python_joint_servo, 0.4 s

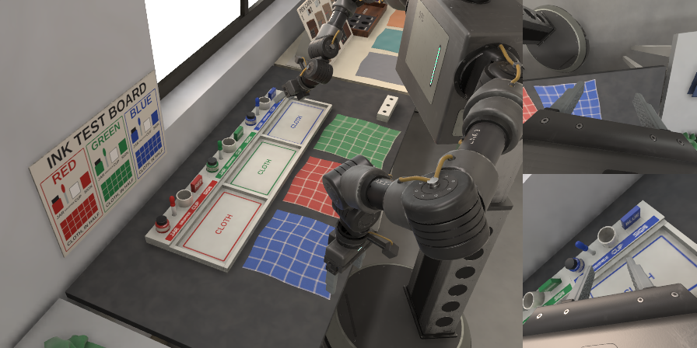R joints 44 72 -96 116 -13 -69 -30, 404 -511 110, 50 -44 -75, -78 -60 -17, 58. L joints 94 58 -124 130 -64 -17 -70, 353 368 194, 0 0 -100, 73 68 0, 88. Torso joints 877. Base. Camera 579 1045 1075, -5 -76 -65, -100 6 0
right.servo_j([0.759, 1.252, -1.674, 2.018, -0.226, -1.209, -0.523])
right.gripper.move(0.058)
left.servo_j([1.649, 1.018, -2.166, 2.264, -1.125, -0.292, -1.227])
left.gripper.move(0.088)
torso.move(0.877)
base.move(0.000, 0.000, 0.000)

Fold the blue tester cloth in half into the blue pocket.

right.servo_j([0.740, 1.067, -1.375, 2.011, -1.253, -1.203, 0.402])
left.servo_j([1.611, 0.969, -2.155, 2.230, -1.104, -0.312, -1.072])
left.gripper.move(0.084)
